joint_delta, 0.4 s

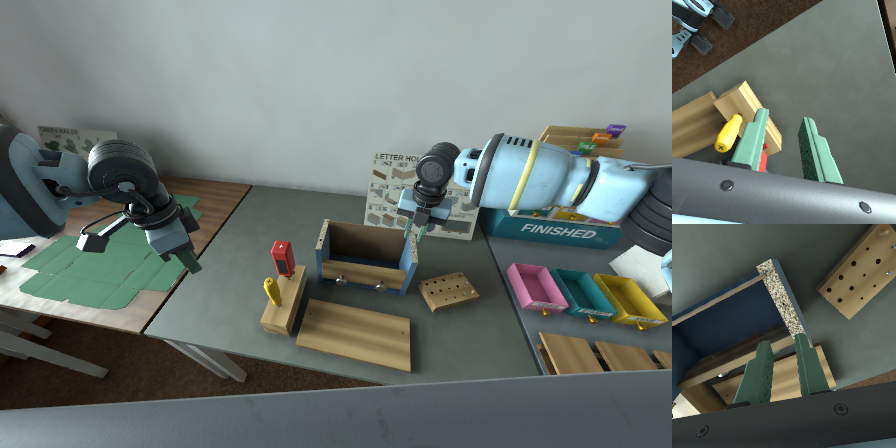R joints 106 40 -103 90 93 -79 75, 516 -231 986, 0 0 -100, -43 -90 0, 22. L joints 126 56 -116 116 -81 79 2, 412 277 1049, 0 0 -100, 82 58 0, 30. Torso joints 497. Base. Head -3 45. Camera 123 -4 1424, 71 -4 -70, -5 -100 0

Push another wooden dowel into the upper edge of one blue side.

R470602482492477535395500 B500500500
